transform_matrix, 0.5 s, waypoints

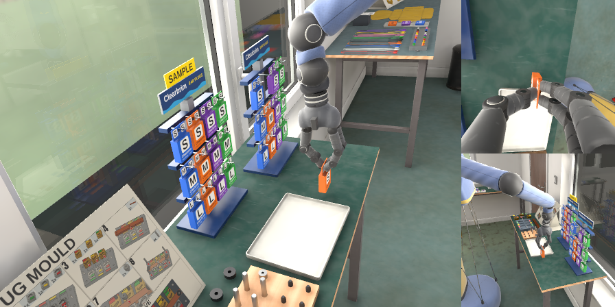R 695 -330 120, -12 -1 -99, -98 -18 12, 0, tips 0 -11 176, 15 10 178, -15 9 178. Base. Camera 325 494 692, 57 -65 -50, -80 -59 -13
matrix: 0.179 -0.976 -0.122 0.695 -0.984 -0.179 -0.007 -0.330 -0.015 0.121 -0.993 0.120; gripper: 0.000; thumb: 0.000 -0.011 0.176; index: 0.015 0.010 0.178; middle: -0.015 0.009 0.178
base: 0.000 0.000 0.000

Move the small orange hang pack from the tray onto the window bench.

matrix: 0.185 -0.975 -0.122 0.687 -0.983 -0.185 -0.007 -0.386 -0.016 0.121 -0.993 0.091; thumb: 0.000 -0.006 0.173; index: 0.015 0.006 0.176; middle: -0.015 0.005 0.176
